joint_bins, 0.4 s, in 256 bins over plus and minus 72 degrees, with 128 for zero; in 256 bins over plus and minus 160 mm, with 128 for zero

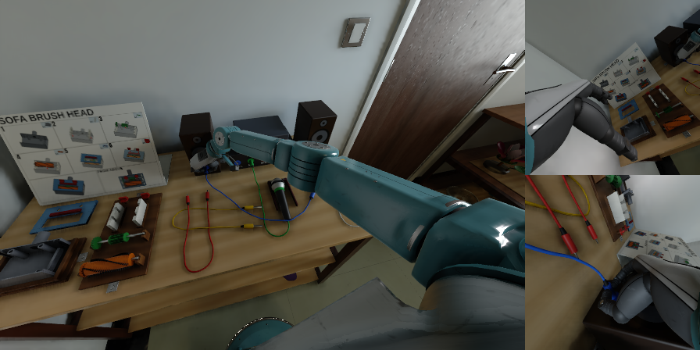R joints 79 3 -75 36 89 -41 -72, 698 -17 36, 43 -6 -90, 13 99 0, 2, tips 24 34 107, 18 58 109, 7 45 62. L joints 102 73 -39 113 88 -109 36, 419 379 418, 0 0 -100, -100 0 0, 96, tips 15 12 123, 21 -106 124, 4 -106 125. Torso joints 256. Base. Head -23 47. Camera 163 -32 530, 63 -27 -73, -39 -92 0

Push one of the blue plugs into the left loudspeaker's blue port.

128 128 128 128 128 128 128 18 129 119 131 128 137 131 128 128 128 128 128 128 128 128 128 128 255 128 128 128 128 128 128 128 128 128 128 128 128 128 128 128
